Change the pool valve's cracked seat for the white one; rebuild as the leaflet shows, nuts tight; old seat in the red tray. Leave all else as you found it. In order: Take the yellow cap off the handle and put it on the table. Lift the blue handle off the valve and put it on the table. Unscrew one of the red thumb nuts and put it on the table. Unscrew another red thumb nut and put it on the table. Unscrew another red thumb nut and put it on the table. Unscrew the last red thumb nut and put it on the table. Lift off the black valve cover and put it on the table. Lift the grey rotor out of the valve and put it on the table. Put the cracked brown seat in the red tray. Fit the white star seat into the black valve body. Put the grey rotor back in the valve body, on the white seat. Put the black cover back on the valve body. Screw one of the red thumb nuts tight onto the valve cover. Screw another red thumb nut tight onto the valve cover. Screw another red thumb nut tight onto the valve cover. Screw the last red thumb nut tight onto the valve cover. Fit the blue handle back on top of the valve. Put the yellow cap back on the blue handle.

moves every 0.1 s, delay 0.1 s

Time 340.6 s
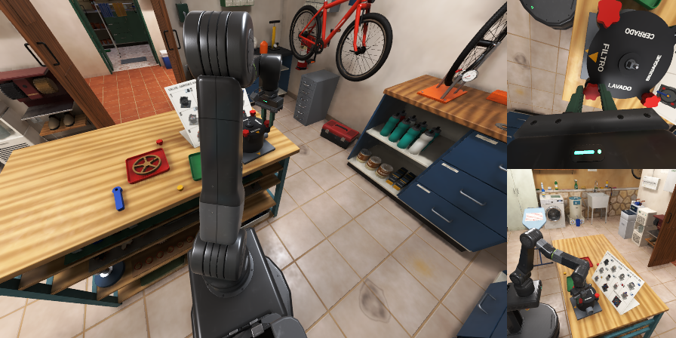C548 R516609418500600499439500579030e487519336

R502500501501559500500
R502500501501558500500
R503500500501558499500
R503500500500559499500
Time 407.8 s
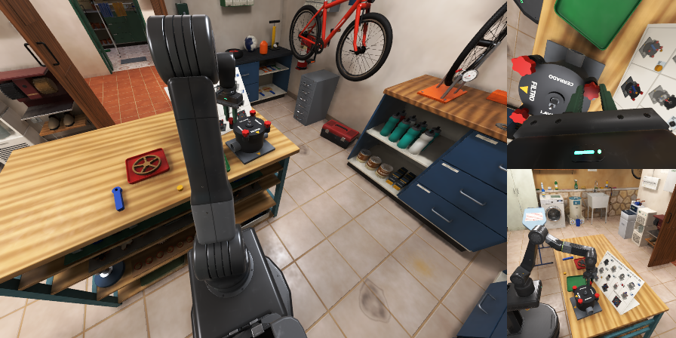C548 R475609425500600500429500570030e472521338

R500500499501554500500
R500500499501554500500
R501500499501553500500
R501500499501553500500
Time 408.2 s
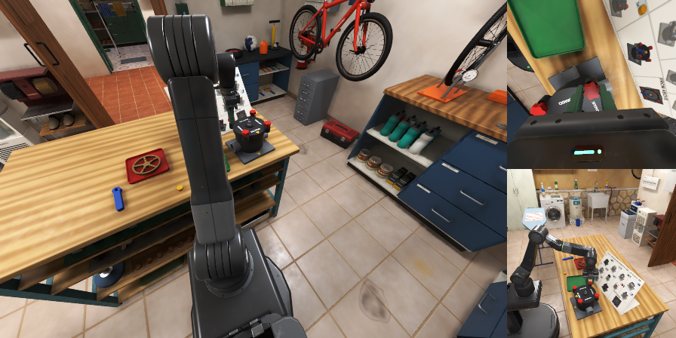C548 R475609425500600500491500600030e472520338

R501500499501550500500
R500500499501532500500
R500500499501513500500
R500499499500496500500
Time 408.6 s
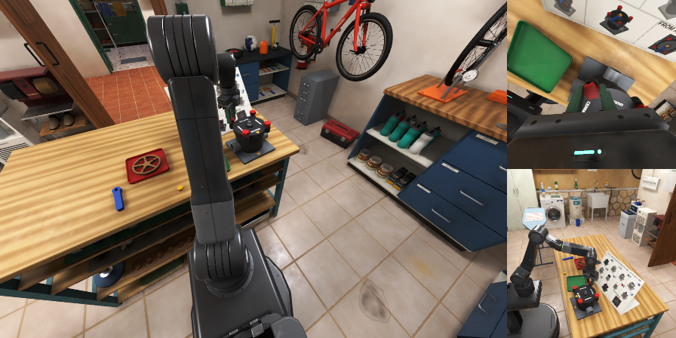C548 R475609425499600500546500589030e472520338

hold
hold
hold
hold
R500499499500498500514
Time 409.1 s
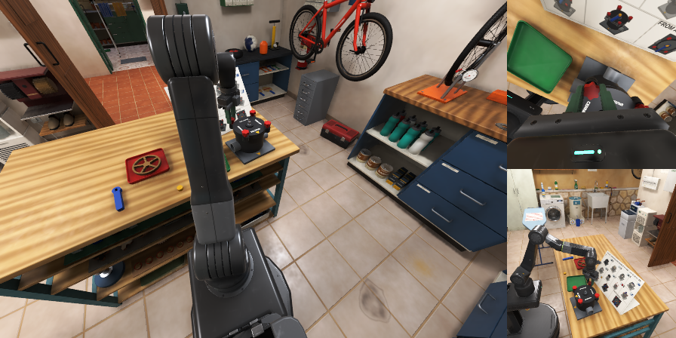C548 R475609425499600500542500591030e472520338

hold
hold
hold
hold
hold
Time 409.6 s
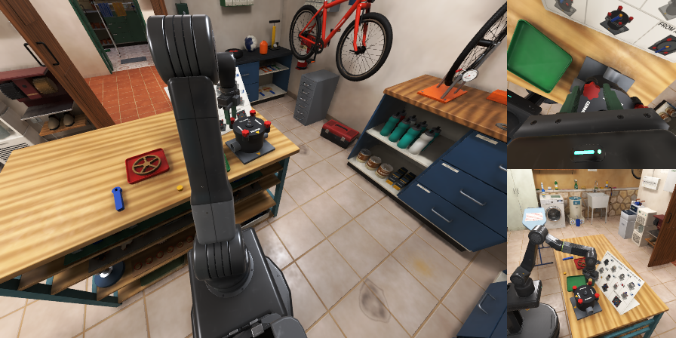C548 R475609425500600500541500591044e472520338

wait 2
R498488497500498500500
R493478494500494500496
R479481483501485500500
R464492472500476500500
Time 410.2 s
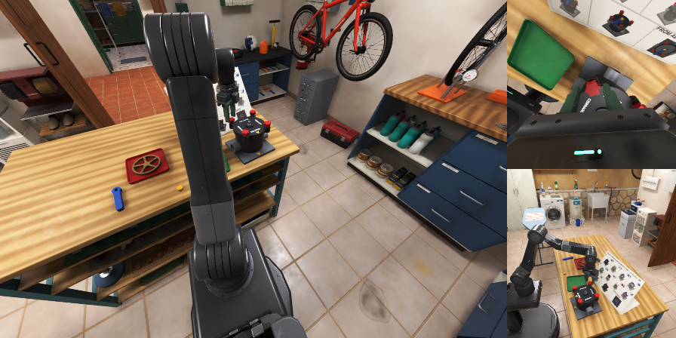C548 R472604424499600500535500594044e470518333

R456499467500471500500
R456504466500471500500
R457507466500471500500
R457508466500471500500
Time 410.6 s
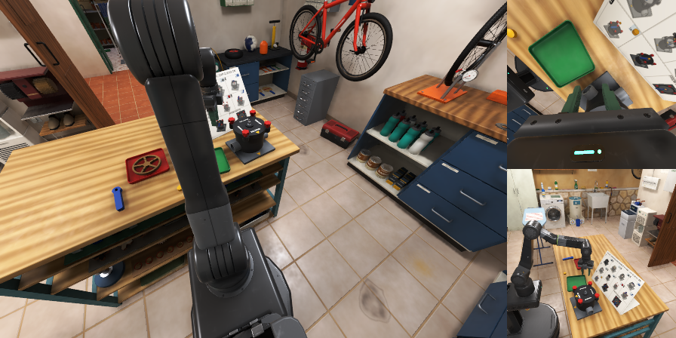C548 R452605408500600500487500599040e466514322

R457508466500471500500
R457509466500471501500
R457510467499471501500
R457511467499472500500
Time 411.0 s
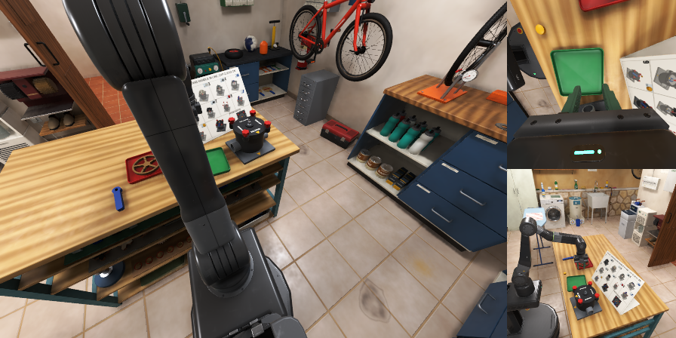C548 R433609394500600500445500584040e461512315

R458512467500472500500
R458511467500471501500
R458512467500471501500
R458513467500471501500
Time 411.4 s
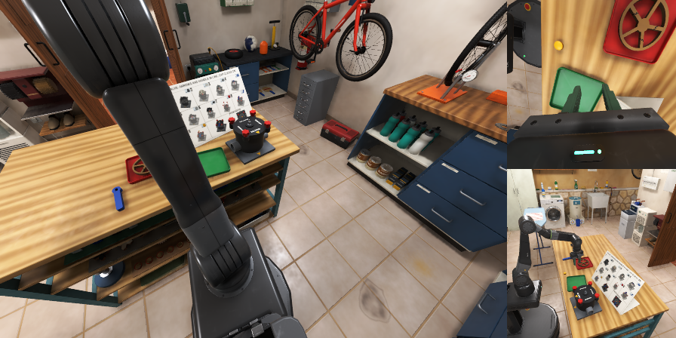C548 R416613382500600500418500557040e456512310

R458513468500471500500
R458513468499471500500
R458514468499471501500
R458515468500472501500
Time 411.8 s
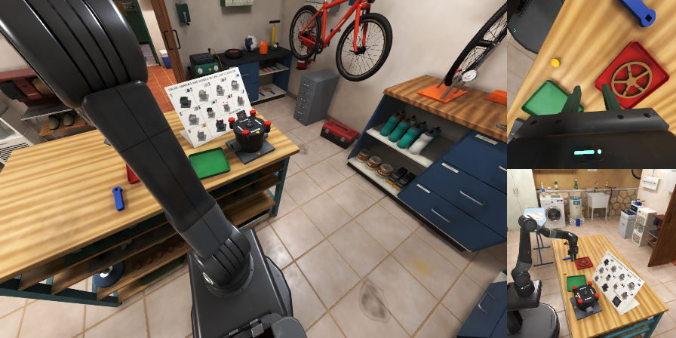C548 R398620368501600500401501516040e448513308

R459515468500472500500
R459516468500471500500
R459517468499471501500
R461518470499472501500
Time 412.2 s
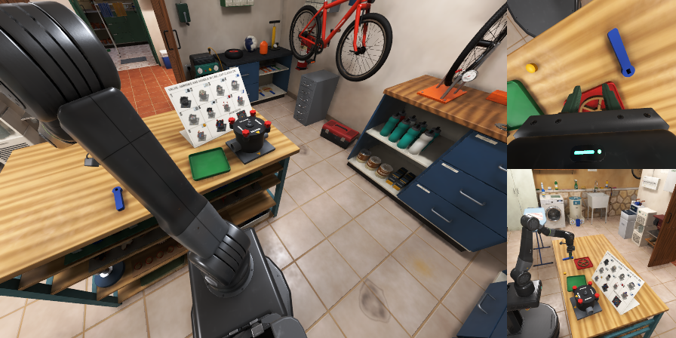C548 R377628352501600500405501468040e437517305

R467518475500475501500
R476517481500481501500
R488510489499489500500
R497503497
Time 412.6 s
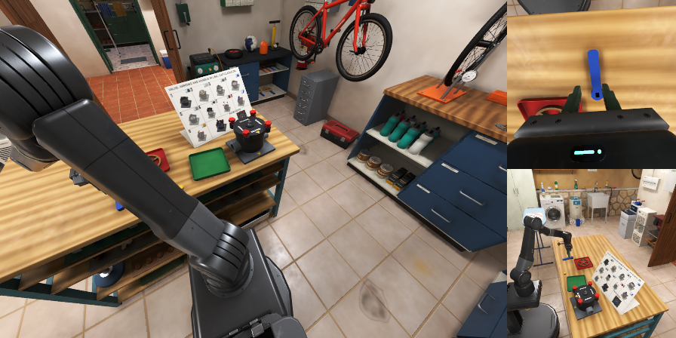C548 R366635344500600500418500443040e429521304

R501499500500500501500
R501499500
hold
hold
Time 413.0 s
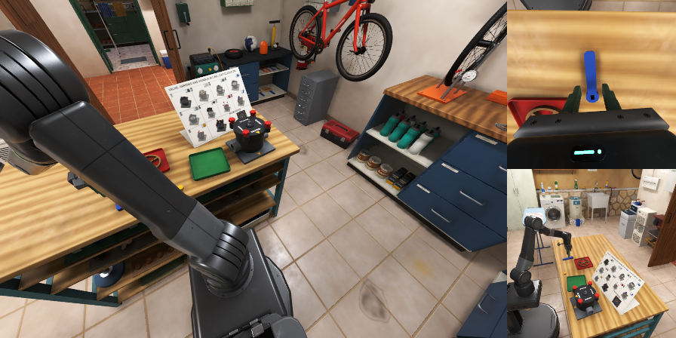C548 R366635344500600500419500442040e428521304

hold
R502499501
hold
R502499501
hold
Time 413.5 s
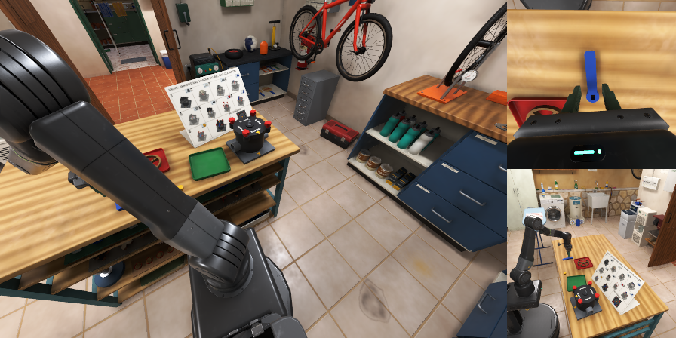C548 R366635344500600500419500442040e429521304

hold
hold
R499513502500501500500
R496525504500502500500
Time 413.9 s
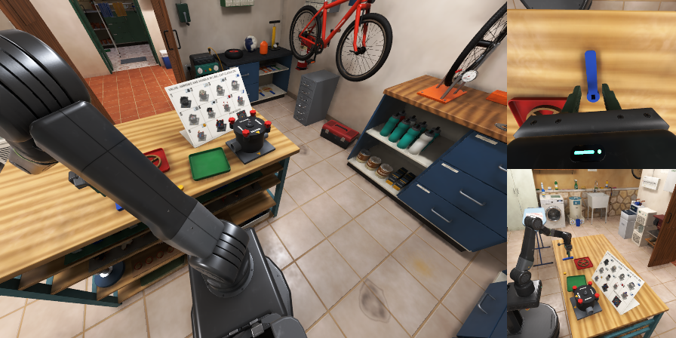C548 R365637345500600500418500442040e427522305

R497526503
R500517501
R502508500
R501502499
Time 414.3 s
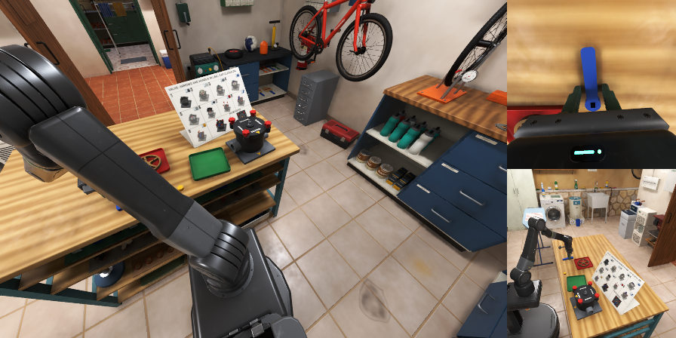C548 R365645346500600500418500443040e422525307

hold
R501499499500500500460
R501499500
hold
hold
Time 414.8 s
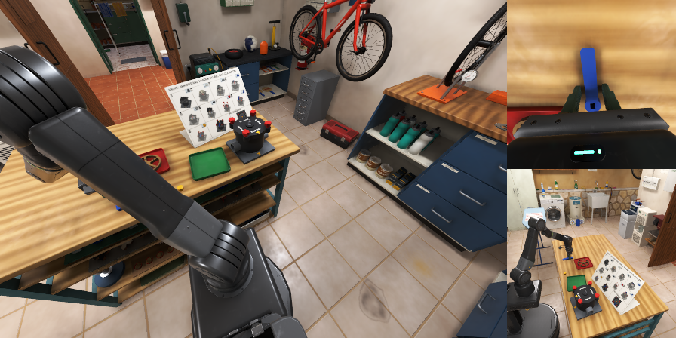C548 R365645345500600500418500443033e422525307

hold
hold
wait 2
R506487502
R513475506
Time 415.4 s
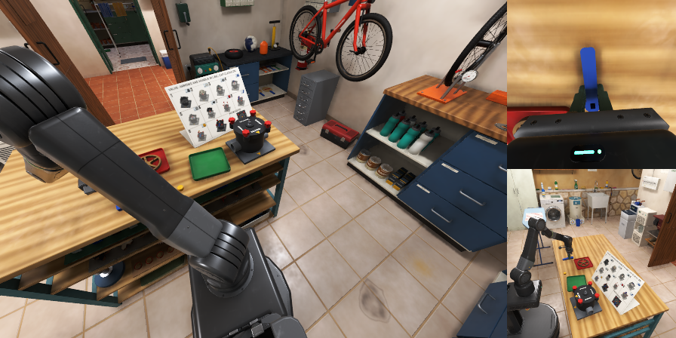C548 R366644346500600500418500443021e424524306

R526471513
R538474519
R544476522
R546479523
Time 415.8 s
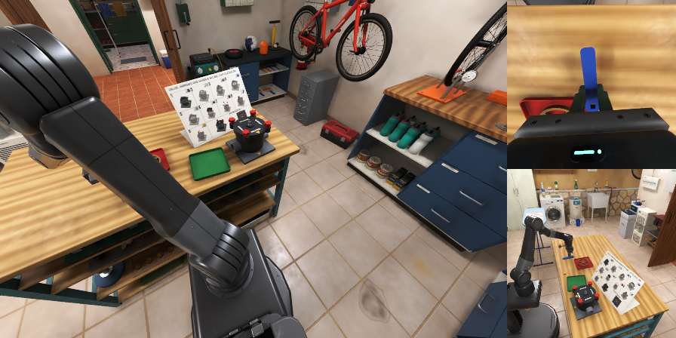C548 R377633352500600500418500443021e437517307

R546481523
R546482523
R547482524
R547483524
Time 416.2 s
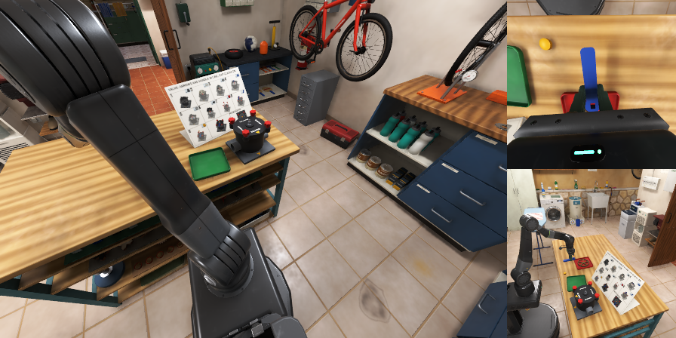C548 R397625362500600500418499443021e450513307

R548484524
R548485524
R547485524
R547485524
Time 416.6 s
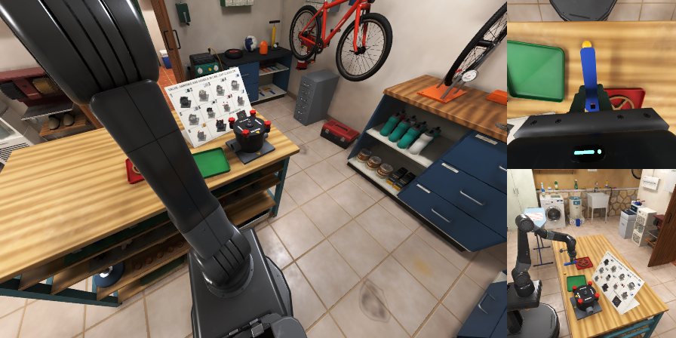C548 R417618372499600500418499443021e460510306

R547485525
R547486524
R547486524
R548487525
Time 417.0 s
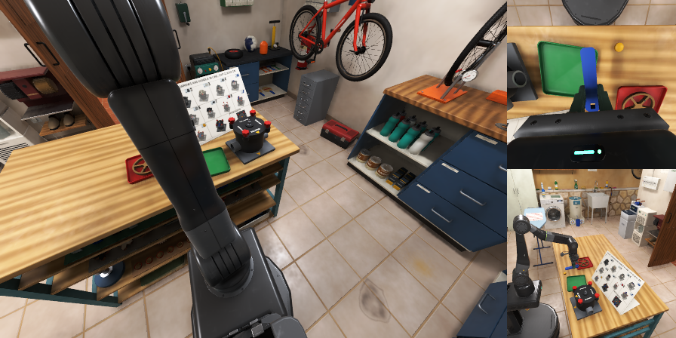C548 R438612383499600499418499443021e467509307

R548487525
R547487525
R547488525
R548489525
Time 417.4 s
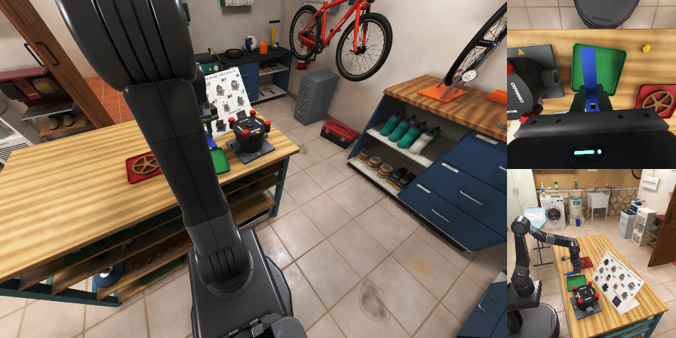C548 R458607394499600500418499443021e471510311

R548488525
R548489525
R547490524
R547491524
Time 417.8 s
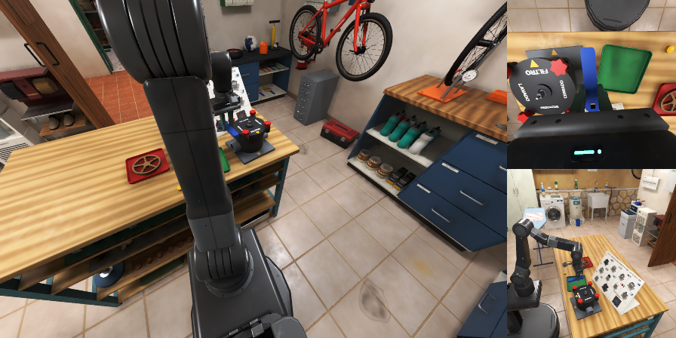C548 R479602404499600500418499443021e475512319

R547493524
R544496522
R530504514
R514510506
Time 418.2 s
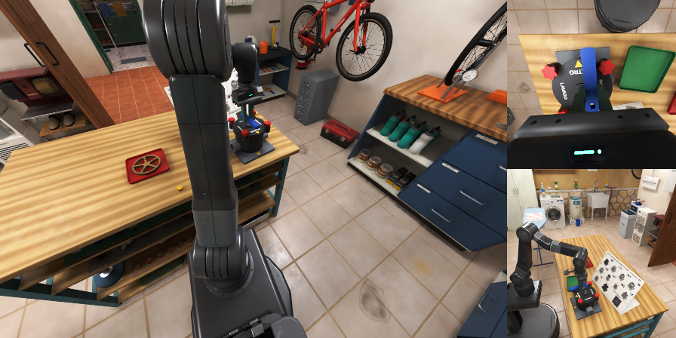C548 R498600414500600499418499443021e480515328

R504508501
hold
R499499499
hold
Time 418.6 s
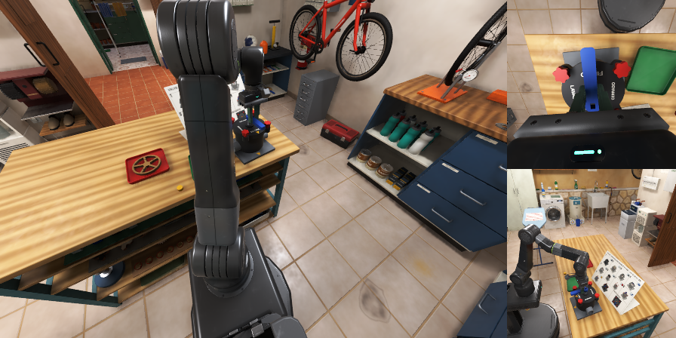C548 R500603415500600500418500443021e481516329

hold
hold
R499499498
R498499497
hold
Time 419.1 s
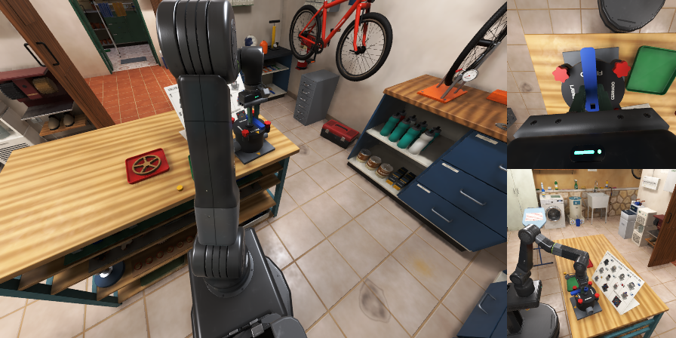C548 R500603415500600500418500443021e481516329

hold
hold
R500500499
R500503499
R500505499
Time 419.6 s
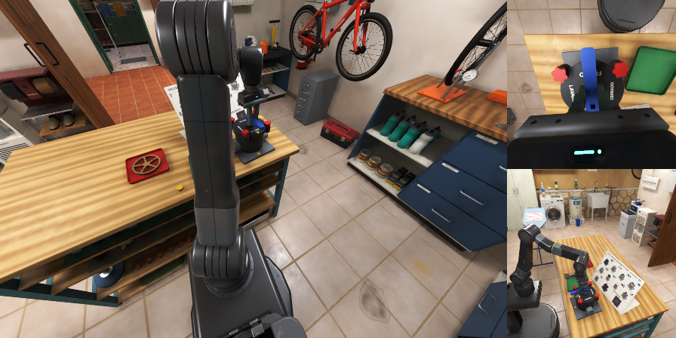C548 R500603415500600500418500443021e481516329

R500505499
R500505499
R500505499
R500505498
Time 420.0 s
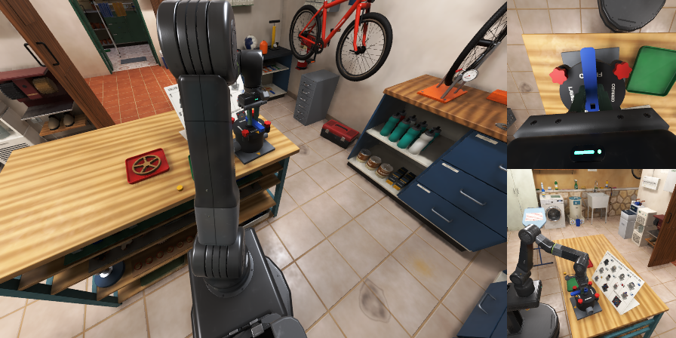C548 R500606415500600500418500443021e481516330

R500505498
R500504499
R499504499
R499505499
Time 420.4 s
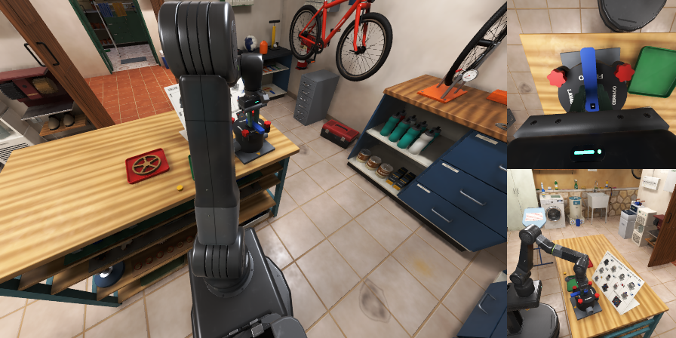C548 R500608415500600500418500443021e481517331

R500505499
R500503499
hold
hold
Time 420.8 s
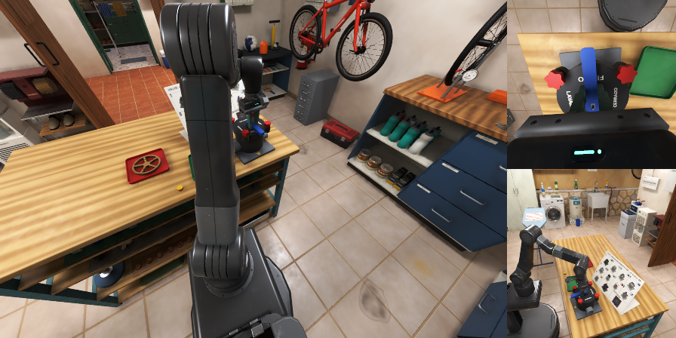C548 R500610415500600500418500443021e481517331

R499500499500500500519
hold
hold
hold
hold
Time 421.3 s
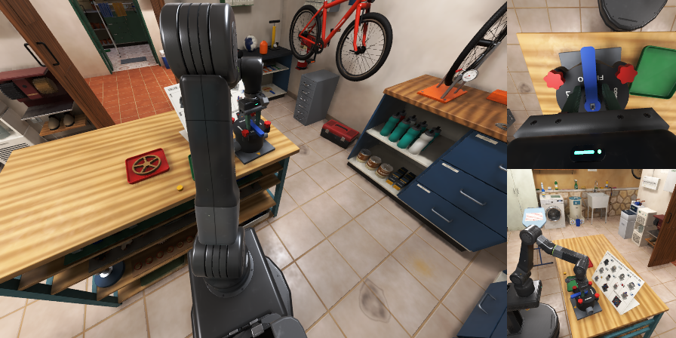C548 R500610415500600500418500443040e481517331

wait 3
R500488498
R499477497
R492472492500499500500
R483475486500498500500
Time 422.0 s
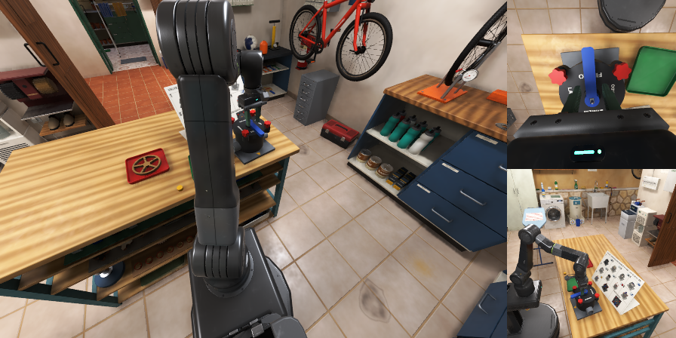C548 R498601413500600500418500443040e480515328

R471486476500497500500
R462498469500496500500
R459506466500496500500
R459510466500496500500
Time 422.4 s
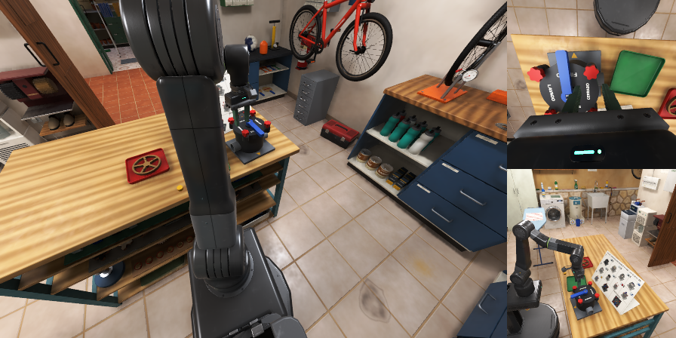C548 R484600402500600500421500439040e476511315

R460513467500497500500
R460515468500497500500
R460517468500496501500
R461517468500496501500
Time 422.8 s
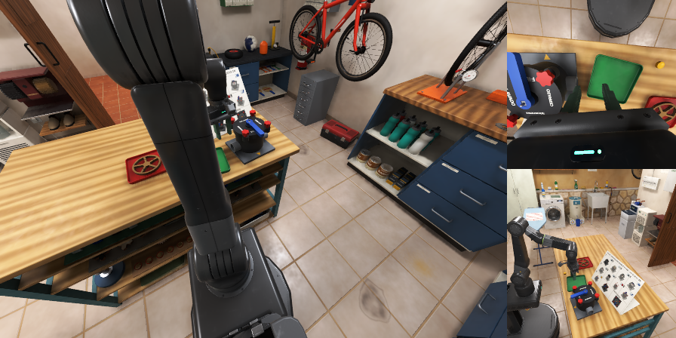C548 R466607389501600500424501435040e473508305

R462518468499496501500
R462519468499496500500
R462520469500496500500
R462521470500496501500
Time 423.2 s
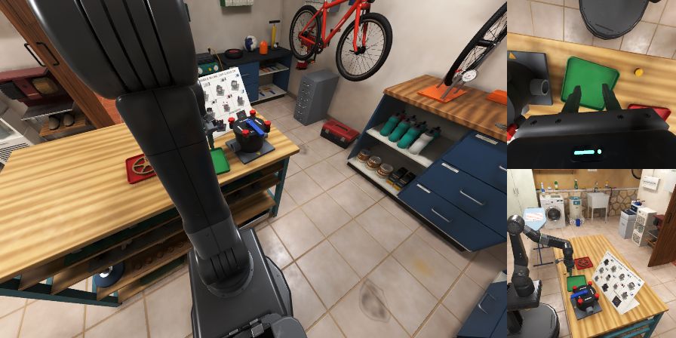C548 R450616375501600500428501430040e471507300

R462522470500496501500
R463523470500497501500
R463524471500497501500
R465525472500496501500
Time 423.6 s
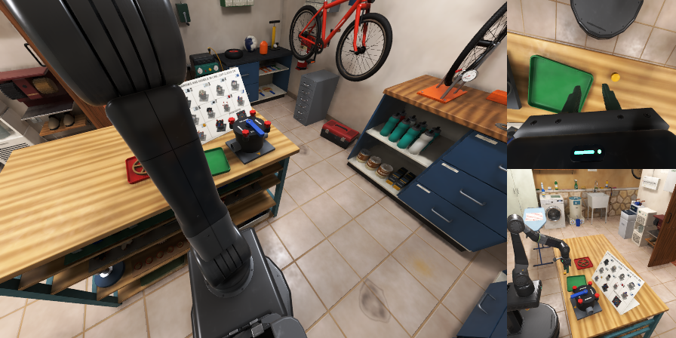C548 R433626362501600501432501426040e467508299

R471524477499497501500
R479522483499498501500
R489513492
R497504497500499500500
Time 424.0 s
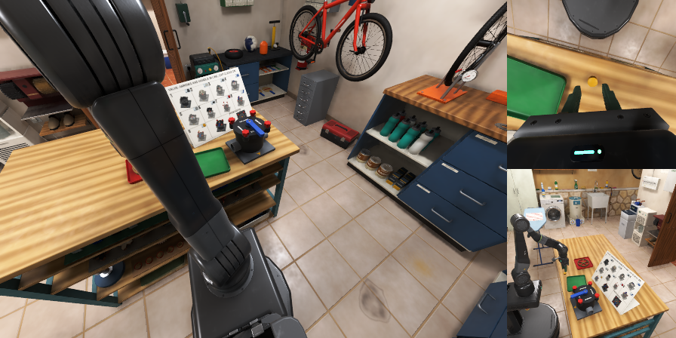C548 R424635355500600500435500424040e460509302

hold
hold
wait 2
R501500501
hold
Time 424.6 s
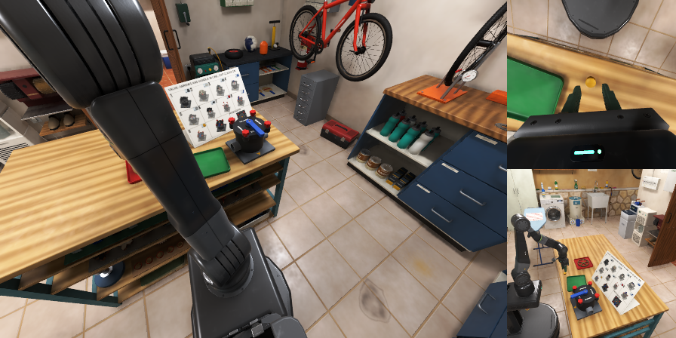C548 R424635355500600500435500424040e460509302

R501500501
hold
hold
hold
R501513500
